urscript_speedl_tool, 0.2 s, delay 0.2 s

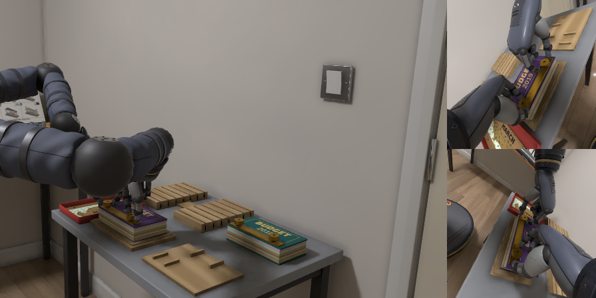R -206 405 1085, 0 100 0, -53 0 85, 21, tips 16 22 124, 15 72 125, 6 44 72, -10 41 63, -21 39 58. L -290 407 1171, 0 100 0, -99 0 -14, 9, tips 15 -31 124, 15 -65 125, 6 -45 62, -10 -43 56, -22 -42 51. Base. Camera 482, 1 21 98, 100 -4 0

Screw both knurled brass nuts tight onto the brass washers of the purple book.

speedl(in_tool([-0.076, 0.054, -0.001, -0.01, -0.01, -0.35]), a=5) # right
rq_move(198) # right
set_thumb([0.000, 0.000, 0.000]) # right
set_index([0.000, 0.000, 0.000]) # right
set_middle([0.000, 0.000, 0.000]) # right
set_ring([0.000, 0.000, 0.000]) # right
set_little([0.000, 0.000, 0.000]) # right
speedl(in_tool([0.000, 0.000, 0.000, 0.00, 0.00, 0.00]), a=5) # left
rq_move(255) # left
set_thumb([0.000, 0.000, 0.000]) # left
set_index([0.000, 0.000, 0.000]) # left
set_middle([0.000, 0.000, 0.000]) # left
set_ring([0.000, 0.000, 0.000]) # left
set_little([0.000, 0.000, 0.000]) # left
set_base([0.000, 0.000, 0.00])
